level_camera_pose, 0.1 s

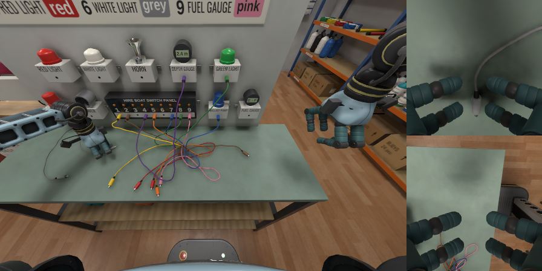R 318 283 244, 0 100 -1, 4 -1 -100, 25, tips 19 -21 109, 19 21 109, -19 21 109, -19 -20 109. L -431 496 348, 0 100 -1, -63 1 78, 24, tips 19 20 109, 19 -20 109, -19 -21 109, -19 21 109. Base. Head 0 48. Camera 503, 0 75 67, 100 0 0
R579571311500600499504499400025t500500500i500500500m500500500r500500500 L392624337500600499437501578024t500500500i500500500m500500500r500500500 B500500500 E500500

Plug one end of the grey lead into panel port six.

R579571311500600499504499400026t500499500 L392625337500600499436501577018t500495500i500505500m500505500r500495500
